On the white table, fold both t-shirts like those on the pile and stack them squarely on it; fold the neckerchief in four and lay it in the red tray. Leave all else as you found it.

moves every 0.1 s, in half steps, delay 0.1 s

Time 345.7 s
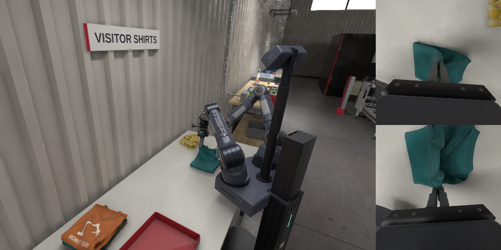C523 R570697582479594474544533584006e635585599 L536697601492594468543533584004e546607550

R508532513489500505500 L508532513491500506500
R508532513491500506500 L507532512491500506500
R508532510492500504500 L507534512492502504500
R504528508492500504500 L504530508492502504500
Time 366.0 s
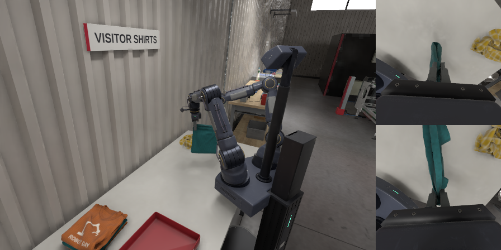C523 R558649581494600500490500600008e634563571 L521649578508600501491500600007e536566506

R503496543502470501500 L507494504502468501500
R501494542500470500500 L508496503500468500500
R501494542500468500500 L512496503500470500500
R501496539500470500500 L513496502500470500500
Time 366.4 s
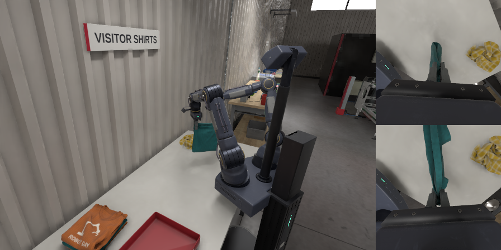C523 R558648591493600498468500595008e634565575 L522648580507600503469500595007e538565506

R501496539500470500500 L514494500500468500500
R500496536502470501500 L516496501500470500500
R500496536502468501500 L518496502500470500500
R498494535501468498500 L519496501500470500500
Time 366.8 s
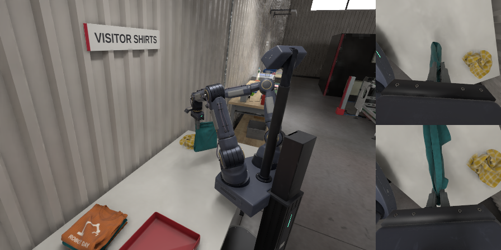C523 R558648599494600497448499585008e634567579 L526648580506600504448500586007e541564506

R498494532501468498500 L522494500500468500500
R499496531500470500500 L522494500500468500500
R500496529500470500500 L523496501500470500500e508498498
R498496528500470500500 L523496501500470500500
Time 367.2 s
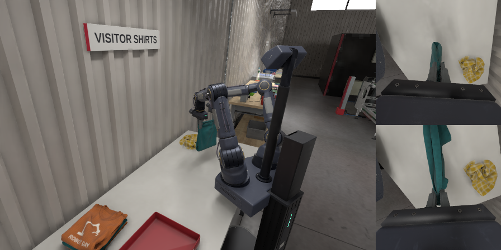C523 R557647606495600496430500571008e632570583 L530647581505600505430500571007e544563505

R497496527500470500500 L524496499500470500500
R498496525500470500500 L527494499500470500500
R498494525502468501500 L531496501500468500500
R497494522502470501500 L531496501500468500500
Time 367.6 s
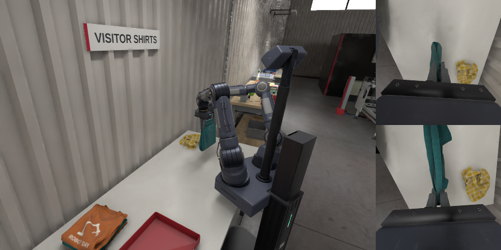C523 R556646612496600495416499554008e630574586 L536646582504600506416500554007e547562505

R497496519500470500500 L531496501500470500500
R497496519500470500500 L531494501500470500500
R495496518500468500500 L532496502500470500500
R496496517500468500500 L533496501500468500500
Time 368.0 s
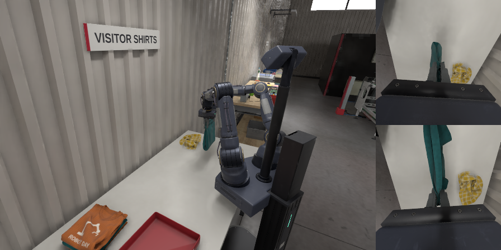C523 R555646617498600494405500531008e628577589 L543646583502600507405500531007e552561505

R496494514500470500500 L535496502500468500500
R497494512500470500500 L534494503500470500500
R496496509502472501500 L531496504500474500500
R497498508502476501500 L528496504501476498500e527500506
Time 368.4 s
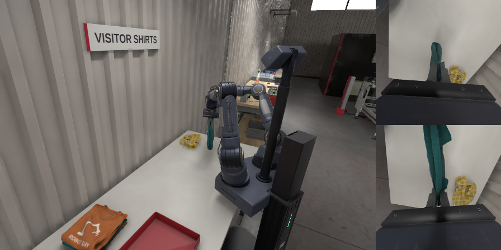C523 R554645620499600493401499512008e626579591 L549645584501600507401500513007e557560505

R498496506500480500500 L524496504500478500500e529500507
R499496504500482500500 L519496503500482500500e526500508
R499496502500486500500 L513498502500488500500e529500507
R498498499500490500500 L510498499500492500500e527502506
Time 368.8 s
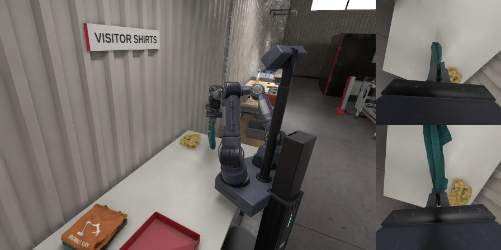C523 R554645621499600493400499500008e625580592 L553645585500600507400500500007e563560507

Le515502503
hold
hold
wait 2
B500501502
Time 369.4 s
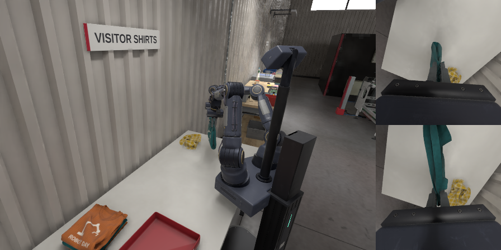C523 R554645621500600493400499498008e625581593 L554645585500600507400500499007e565560507

B502504508
B503508516
B505513524
R498498496501500498500 L498500496501498498500 B506518533
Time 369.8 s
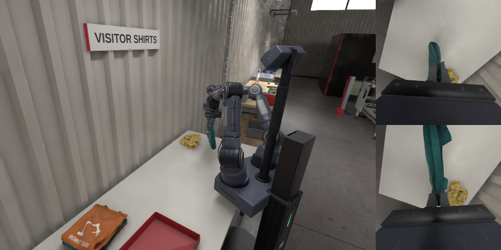C523 R543645617500600493400499492008e618581592 L545645580499600507400500493007e561560504

B507523542
B508527550
B509529555
B510533562
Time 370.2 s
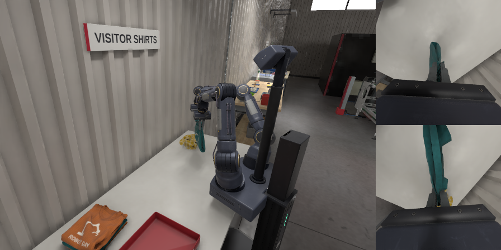C523 R517645603501600494402500480008e592581587 L524645567499600507402500480007e549560492

B511536567
B512539573
B512542577
B513544581
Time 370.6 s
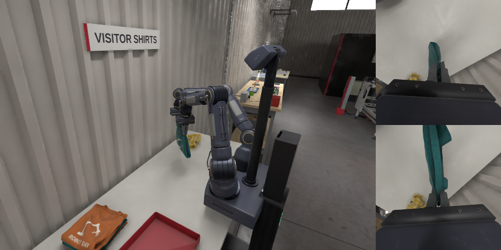C523 R481645574503600494408500460008e558581574 L495645540497600507408500460007e535560472

B513545584
B513546585
B512545583
B513546585
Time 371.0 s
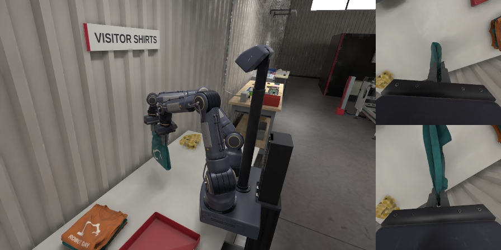C523 R446645530504600495421500438008e521580549 L469645501496600506421500438007e524560444

B513544583
B512543580
B512542578
B511539573
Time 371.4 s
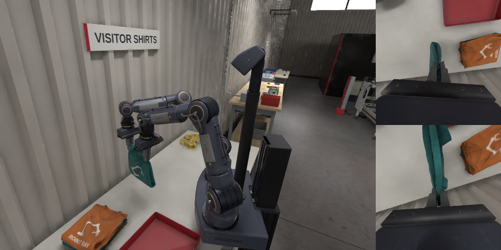C523 R425645481505600496438500422008e493580518 L453645458494600505438501422007e521560417

L504498501499500502500 B511538570
L501498498 B510534562
B510530556
B508526548
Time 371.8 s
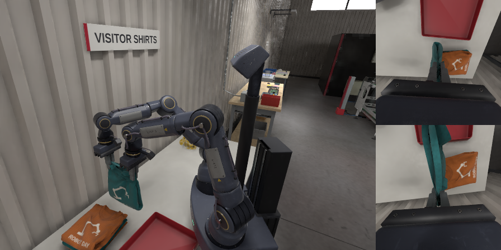C523 R416645439506600497454500411008e476580489 L448645422493600504454500411007e523560395

B507522541
B506517533
L503498502 B505513526
B503509517
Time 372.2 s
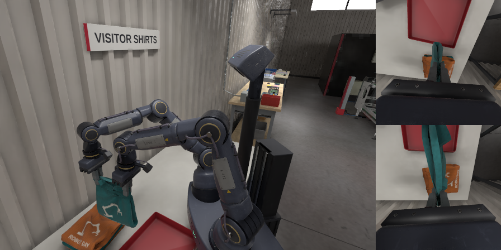C523 R415645417506600498463500407008e469580472 L449645403493600503463500407007e525560383

hold
hold
hold
hold
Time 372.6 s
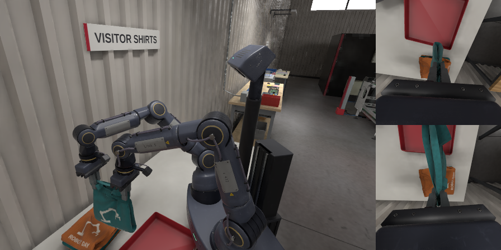C523 R415645414506600498465500406008e468580470 L449645401493600503464500407007e526560382

hold
hold
hold
hold
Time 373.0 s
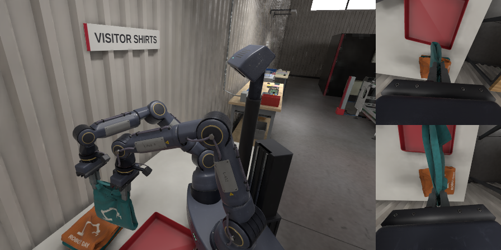C523 R415645414506600498465500406008e468581470 L449645400493600503464500407007e526560382

hold
hold
hold
hold
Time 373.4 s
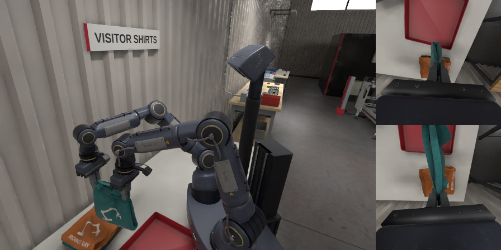C523 R415645414506600498465500406008e468581470 L449645401493600503464500407007e526560382

hold
hold
hold
hold
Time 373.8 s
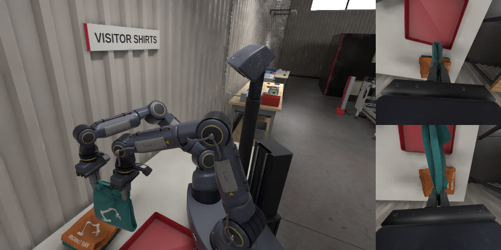C523 R415645414506600498465500406008e468581470 L449645401493600503464500407007e526560382

hold
hold
hold
hold
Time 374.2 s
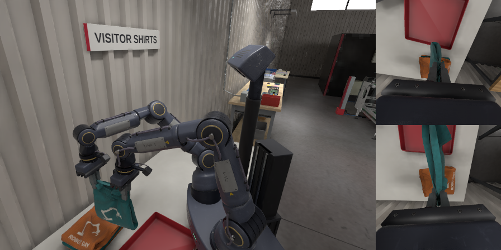C523 R415645414506600498465500406008e468581470 L449645401493600503464500407007e526560382

R499500497 L499500497
R495500497499500502500 L495500497e494504513
R491500496497498501500 L491502496497498501500e494506520
R489502495496498502500 L489502495496498502500e491508521
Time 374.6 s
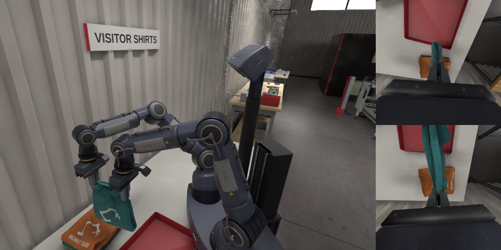C523 R414645414506600497465499406008e468581469 L448645400493600502465499406007e525561384

R486504493496500502500 L486502493496500502500e489508519
R482502491495500504500 L483502493496500502500e487510520
R476504489493498503500 L479504491496498502500e483512522
R474504488493498503500 L475506491495498504500e482514524
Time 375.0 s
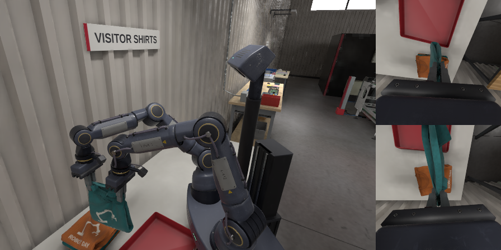C523 R409646412504600493465495406008e466584468 L443646399491600499465496406007e522563388

R472504488493500503500 L472506488495498504500e478516529
R470506487492498504500 L470506487495498504500e477520531
R467506485491498506500 L468506486493498503500e475522524
R465508484491498506500 L466506487492500504500e472522517
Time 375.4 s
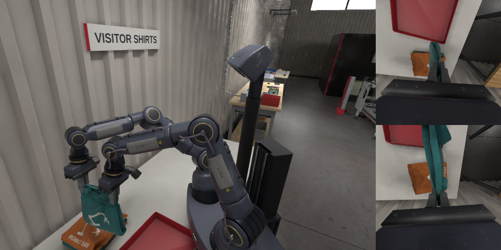C523 R402648409502599488466489407008e462588466 L437648396489599495466491406007e518567394

R465506484492500504500 L466506487492498504500
R467506485492500504500 L468506486495498504500
R467506485491498506500 L467508485495498504500
R465506484491498506500 L467508485492498504500
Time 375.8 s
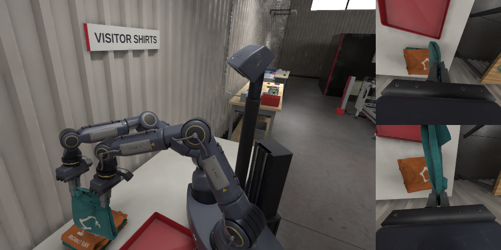C523 R394649406499598482467482407008e459593463 L429649393487599490467487407007e512571395

R465508484491498503500 L466506487492498504500
R468508483491498503500 L467506488495500504500
R467506485492500504500 L468506486495500504500
R469504485492500504500 L468506486492498504500
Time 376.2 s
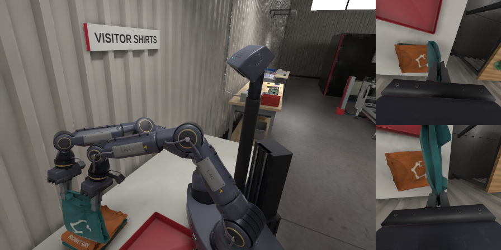C523 R386651403497597476468476408008e455600458 L421651391485598486467481407007e507575397

R473504487492500504500 L472504488
R474504488492498504500 L476506489495498504500
R477504487494498506500 L478504490495500504500
R481504489495500504500 L479502491495500504500
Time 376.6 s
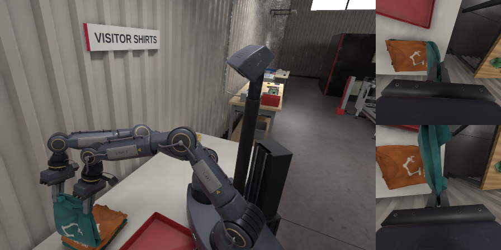C523 R380653400494596471470471409008e453606453 L415653389483597481469477408007e502579398

R484502492496500502500 L484502492496498502500
R487502494496500502500 L488502492
R492502494496500502500 L492500494497500501500
R495500497 L495500497
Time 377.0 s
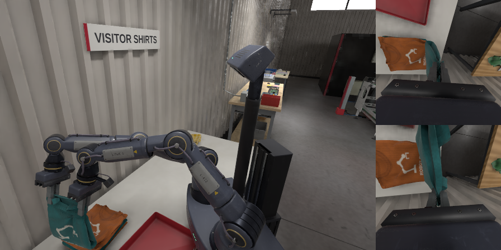C523 R376653399493595468470468410008e452612447 L411653387482596479469475408007e500582398

L497500498499500502500
R504500498
hold
hold
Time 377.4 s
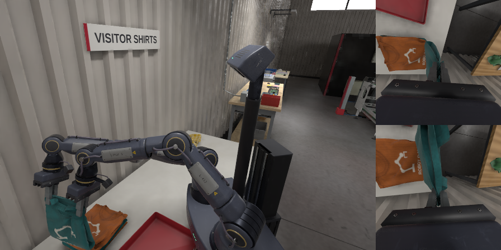C523 R376653399493595468470467410008e452616442 L411654387482596479469474408007e499582398

hold
hold
hold
L504498498
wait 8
R504504501e498498513 L503504499
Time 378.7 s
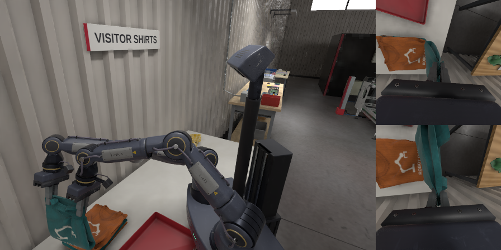C523 R376653399493595468470468410008e452616442 L411653387482596479469474408007e499582398

R504512501e496490524 L503512499
R504520501e496486528 L503520499
R506526502e496490528 L503526499
R504530501 L503530499
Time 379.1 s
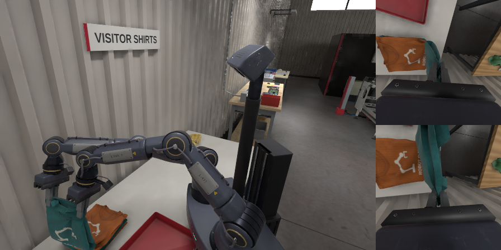C523 R376657399493595468470468410008e451613448 L411657387482596479469474409007e498583398

R504532501 L503532499
R504532501 L503532499
R503528502499498502500 L502528501
R504522508 L504522508497498501500
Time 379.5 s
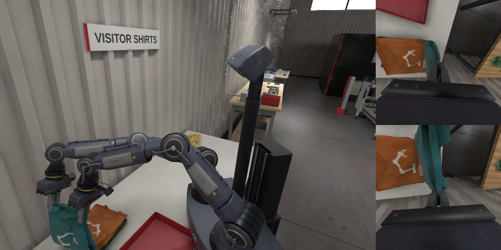C523 R376664399493595468470468410008e451613452 L411664387482596479469474408007e497585399

R508516517496500502500 L506516516
R513510528 L512514529
R516510537494500501500 L514512536499500502500e508510532
R518512538 L516512537e511514541
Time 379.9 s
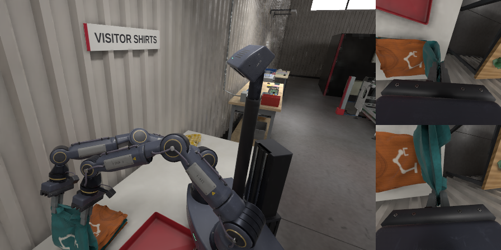C523 R377668403492594466470466411008e451609463 L412668391482596478470473409007e498587404

R516512537496500502500 L516512534497500501500e509516537
R515514532496500502500 L514512533497500501500e508518534
R515514532 L515514532e509522537
R515514532497498501500 L513516530499500502500e511524541
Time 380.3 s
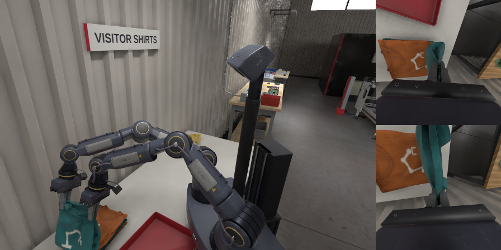C523 R380671411491593464471463412008e452605473 L415671399481595476469472409007e501590412

R513514530494498501500 L513516530497500501500e509526540
R512514532 L513516530496500502500e508522532
R512516532497500501500 L513516530e508520527
R513516528497500501500 L514518529e507524529
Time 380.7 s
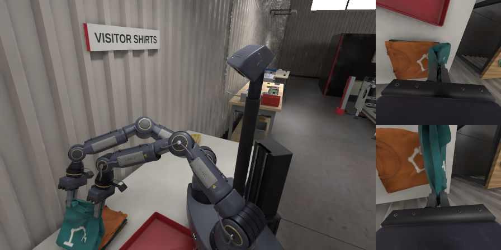C523 R382675418491592461471460413008e454604481 L417675406481595475469469410007e503595420

R513518528496500502500 L513518528497498501500e508528532
R513520530496500502500 L512520529e508530532
R512518529496500502500 L512518529496500502500e509530530
R511520527494500501500 L512522525e511532531
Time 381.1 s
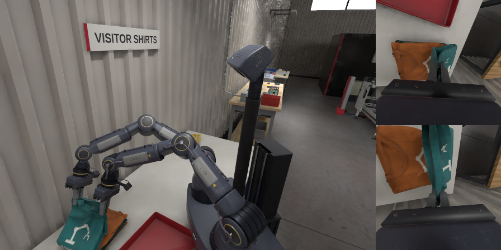C523 R384679425490591459471458414008e455604488 L419679413481594473470468410007e506600426

R512522525494500501500 L514524526496500502500e510532528
R512524525494500501500 L511524527e507528522
R511524527496500502500 L511524527496500502500e506528521
R511524527496500502500 L511522524e508534524
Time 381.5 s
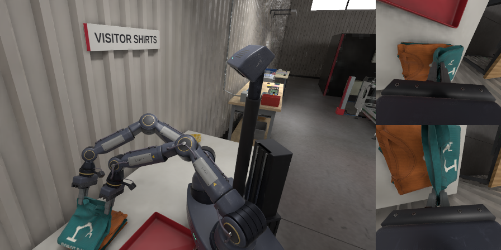C523 R386684430489589456472455415008e457606494 L421684419480593471470465411007e508606432

R512524522495500504500 L512524522496500502500e510542528
R510526521493500503500 L510526521496500502500e511544527
R509524518494500501500 L509526518496500502500e509546526
R507522514494500501500 L507522514e510542521
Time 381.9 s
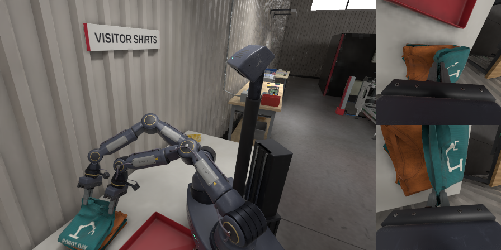C523 R388690436488587453472451417008e458609500 L423690424478592468471463412007e511615438

R507518512496500502500 L507518512497500501500e504536515
R506514509496500502500 L506514509e503528509
R505508503 L506510506e503522507
R503504502 L504504501499500502500e499514504
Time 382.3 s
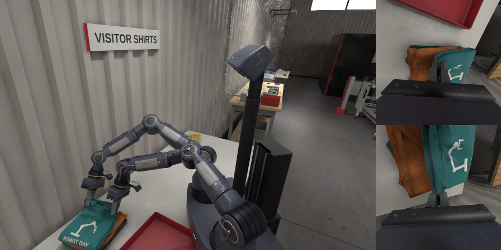C523 R389694438487586450473449419008e458611503 L424694426478592467470461413007e512621440

hold
hold
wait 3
R502496497
R503496495
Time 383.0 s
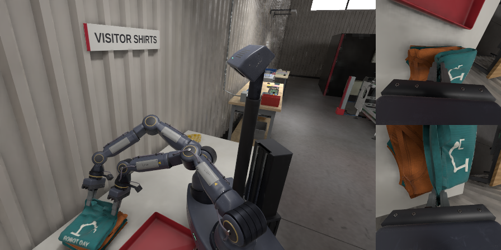C523 R389695438487586450473449419008e458611503 L424695426478591466471461413007e513621441

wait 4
R503498499
L503500499
R503500502
R504502505497500501500 L503502502503500499500
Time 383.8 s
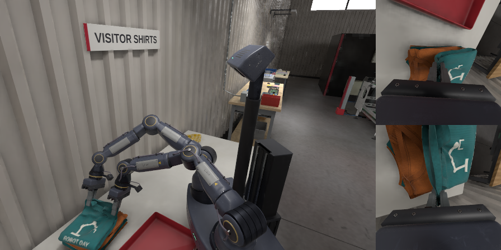C523 R389695438487586450473449419008e458611503 L424695427478591466471461413007e513621441

R504506505 L506506506504500501500
R504506505 L504508508504500501500
R504506508499500502500 L506508509506500502500
R505508511498500503500 L504506508506500502500
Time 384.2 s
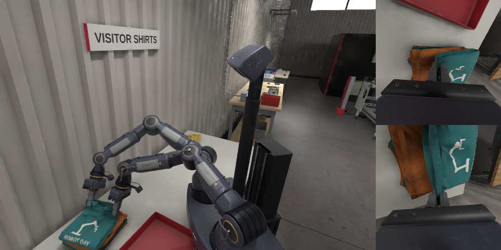C523 R389696440487585449473448419008e459612505 L424696428478592469470463412007e513621441

R505508511496500502500 L506506509506500502500
R506508509 L506508509506500499500
R504508508 L506508506506500499500
R504506505499500502500 L504506505504500501500
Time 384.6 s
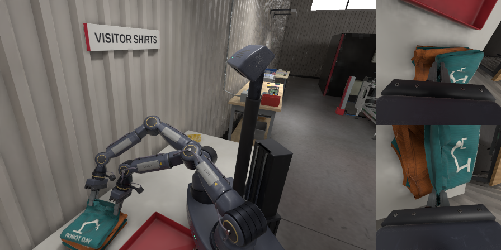C523 R390698442486584448473446420008e459614507 L425698430478594473470467410007e513620441

R504502505 L505504503503500502500
L505502503
R503498499
hold
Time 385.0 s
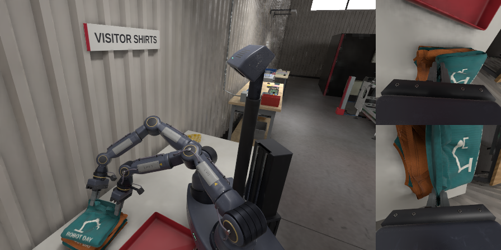C523 R390699443486584447473445420008e460614508 L425699431477594475470469410007e514620441

hold
R503498499
L503498499503500499500
hold
R501498498504500498510 L502498497503500499510
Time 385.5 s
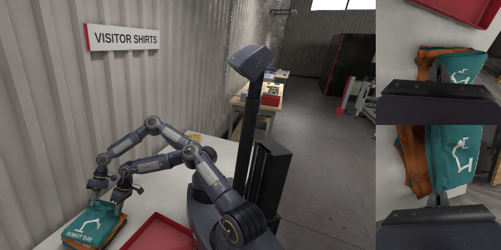C523 R390699443486584447473446420008e460614508 L425699431477594476470470409007e513620441

R503498499507500497504 L502498497504500498504
R503498499508498498514 L503498499506500499515
R503498499509500497500 L502498501507500500500
R502496501509500497515 L503496502508500498525
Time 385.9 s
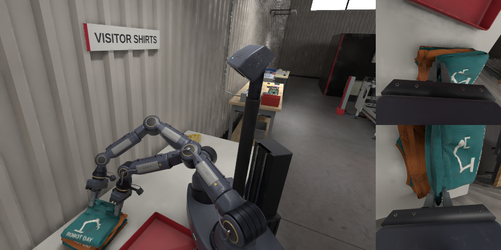C523 R391700443488587452472451417012e459612505 L425699431478595480469473409017e512618440

R502496501509500497500 L503496499509500497500
R504498505511500498500 L505498503508500498500
R507498507511500498500 L506498506507500497500
R508498513509500497500 L508496513507500497500
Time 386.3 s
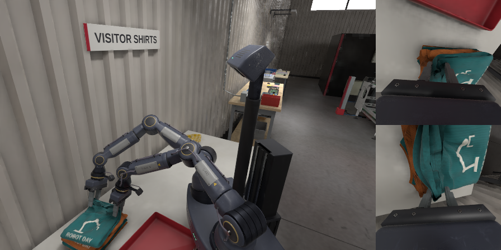C523 R391699444490591459471458414032e458610502 L426699432480597485469479407032e511616438

R509498518509500497500 L509496518508500498500
R512496522509500497500 L511498524508500498500
R512496525509500497500 L512498525509500497500
R511498524508500498500 L511498524507500497500
